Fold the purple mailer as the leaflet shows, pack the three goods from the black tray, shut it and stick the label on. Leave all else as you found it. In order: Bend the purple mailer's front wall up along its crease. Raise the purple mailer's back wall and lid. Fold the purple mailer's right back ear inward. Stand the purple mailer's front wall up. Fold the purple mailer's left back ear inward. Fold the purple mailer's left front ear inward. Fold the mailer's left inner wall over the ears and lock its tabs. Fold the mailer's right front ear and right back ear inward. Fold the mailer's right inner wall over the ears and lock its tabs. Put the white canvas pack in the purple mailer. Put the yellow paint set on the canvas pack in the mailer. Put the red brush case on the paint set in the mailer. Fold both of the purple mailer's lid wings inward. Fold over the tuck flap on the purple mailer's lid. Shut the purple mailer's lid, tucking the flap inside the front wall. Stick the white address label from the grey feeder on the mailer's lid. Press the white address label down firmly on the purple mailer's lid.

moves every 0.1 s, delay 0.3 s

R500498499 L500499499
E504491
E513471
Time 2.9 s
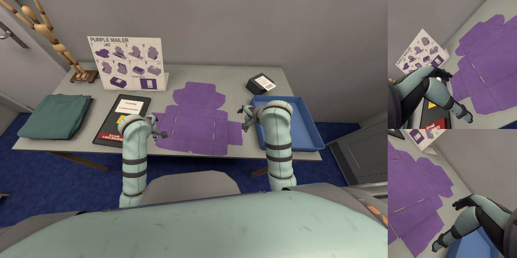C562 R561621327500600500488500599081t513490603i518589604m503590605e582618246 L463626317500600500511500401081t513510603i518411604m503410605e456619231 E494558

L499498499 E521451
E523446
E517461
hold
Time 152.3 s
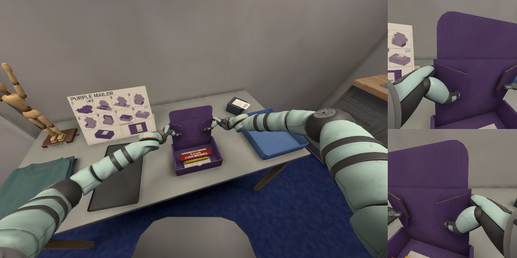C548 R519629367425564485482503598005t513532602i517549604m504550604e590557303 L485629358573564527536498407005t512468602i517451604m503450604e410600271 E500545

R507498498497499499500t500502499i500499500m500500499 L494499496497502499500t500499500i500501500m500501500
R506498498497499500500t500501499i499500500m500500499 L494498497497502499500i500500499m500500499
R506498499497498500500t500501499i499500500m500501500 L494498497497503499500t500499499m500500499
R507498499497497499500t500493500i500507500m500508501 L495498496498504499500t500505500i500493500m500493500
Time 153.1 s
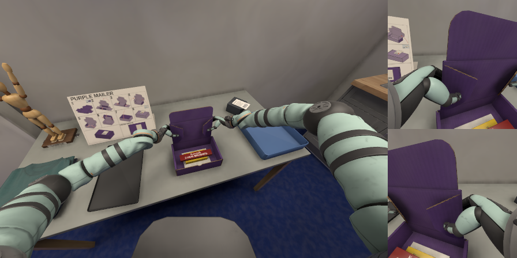C548 R524629367427564474476511596020t512524603i518556605m504557604e586552305 L482629355576563515528489404018t513474603i517444605m503443605e403593273 E500545

R510497500501486500500t501491500i500501500m500502500 L490497495500514500500i501497501m500498501
R517495495503496500500t501487500i500506501m500507501e514502496 L486494489502504501500t500513500i500494501m500493501
R525491491506508501500t500498501i500503501m500503501 L483491481505493503500t500502500i500499500m500497500
R528487487507514501500t500499500i500506500m500506500 L482488475507487504500t500502501i500496500m500494500
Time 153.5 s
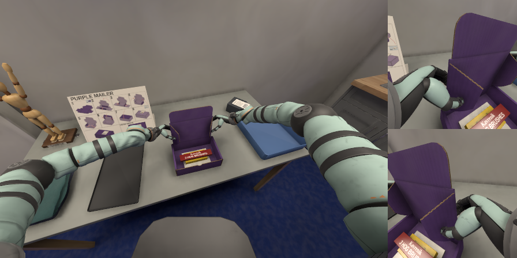C548 R528628367435564459455511589037t513513604i518563605m504563605e580557306 L478629353577563498506489401038t512487604i518435605m504437605e397577279 E500545

R529485486508515500500t500503501i500500499m500500499 L481486476507485503500t500499501m500497500
R524474490511510498500t500503500i500498500m500498500 L482475484499489503500t500505501i500492500m500492500
R518459494513504496500t500508500i500493500m500495500 L485460494489496503500t500509500i500489500m500490500
R511451498515501495500t500504500i500497500m500497500 L488453500483500502500i500491500
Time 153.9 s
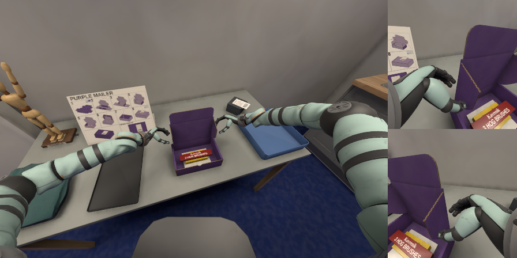C548 R539624363429567478471501596046t513509604i518567605m503568605e601550299 L469624345573567515522498402047t512491604i518432605m504431605e390586263 E500545

R506450498515501495500m500499500 L491452502482501502500
R495451498514501496500t500511498i500493499m500496499 L500451505484501501500
R481453499513501498500t500503500i500499500m500498500 L509450508486501499500
R471459501512501499500t500505499i500497500m500498500 L518455512488501499500
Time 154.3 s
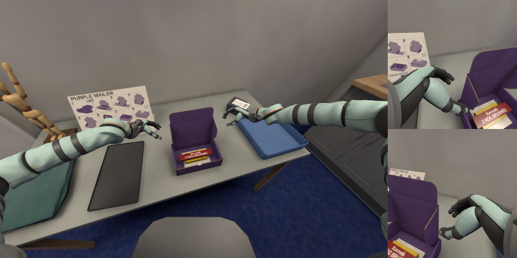C548 R545605363433575498475481595037t513514605i518563605m504564605e615539289 L464606343570571503526479406065t512499604i518422606m504422605e384567268 E500545

R466466504511500499500t500497501i500503501m500500501 L526463515488501499500
R463481508509500500500 L534480517488501498500
R460496510506501501500 L540499517489501498500
R460505511505501501500 L543508517490500498500
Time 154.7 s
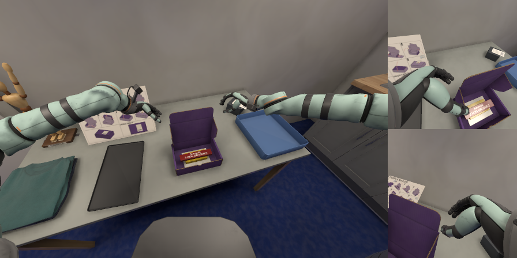C548 R534587364436576513476464590029t513519604i518560605m504561605e616538288 L471587348571569488524460412066t512500604i518421606m504422605e391555282 E500545

R461507511504500500500 L542510516491500498500
R474504506503500500500 L528506509494500499500
R490500500 L510501501
hold
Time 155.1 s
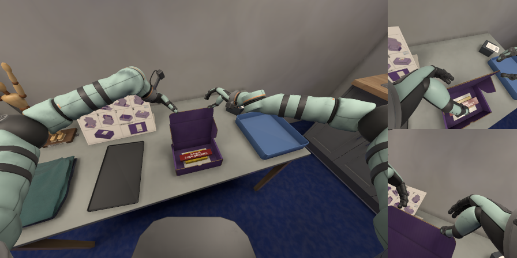C548 R515588369436574519476457587032t513517605i518562606m504561606e606549295 L491589356573563474521443420066t512500604i518421606m504422605e408556295 E500545

hold
hold
hold
hold
